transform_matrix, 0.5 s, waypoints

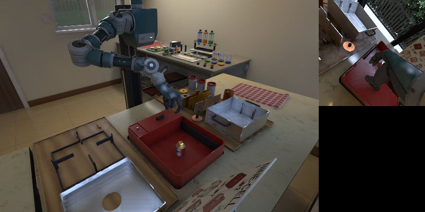R 550 -208 853, 3 -1 -100, 98 19 2, 41, tips 16 19 124, 24 75 125, 7 75 125, -10 40 62, -21 39 55. Base. Camera 1025 -724 1277, -64 58 -50, 68 73 -2
matrix: -0.188 0.982 0.026 0.550 0.982 0.189 -0.014 -0.208 -0.018 0.023 -1.000 0.853; gripper: 0.041; thumb: 0.016 0.019 0.124; index: 0.024 0.075 0.125; middle: 0.007 0.075 0.125; ring: -0.010 0.040 0.062; little: -0.021 0.039 0.055
base: 0.000 0.000 0.000

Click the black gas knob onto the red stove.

matrix: -0.544 0.837 0.058 0.575 0.837 0.546 -0.035 -0.133 -0.061 0.030 -0.998 0.865; gripper: 0.043; thumb: 0.015 0.018 0.124; index: 0.023 0.076 0.125; middle: 0.007 0.076 0.125; ring: -0.010 0.040 0.066; little: -0.021 0.039 0.060
